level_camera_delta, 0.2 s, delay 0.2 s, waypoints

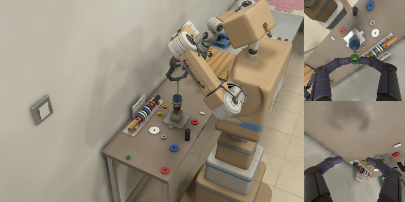R 222 1134 1636, -39 90 -18, 43 0 -90, 56, tips 0 -37 135, 0 36 136. L 114 997 1364, 0 100 0, -93 0 -36, 17, tips 0 18 129, 0 -16 129. Base. Camera 1275, -1 64 77, 100 2 0

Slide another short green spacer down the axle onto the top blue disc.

R500500500500500500499t500501500i500500499 L500535500500500500485t500495497i500509496 B500500500
